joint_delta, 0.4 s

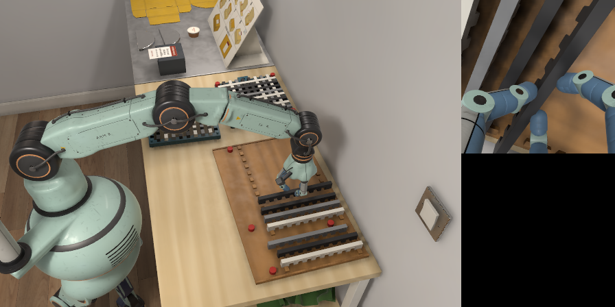R joints 144 72 46 5 68 -102, -580 -412 51, 0 -1 -100, 73 -69 0, 27, tips 0 -10 146, 24 14 146, -23 14 146. Torso joints 291. Base. Camera -852 399 1073, 37 -59 -72, -85 -53 0

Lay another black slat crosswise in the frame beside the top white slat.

R455386666506445538485t500509495i496494498m503494498 B500500500
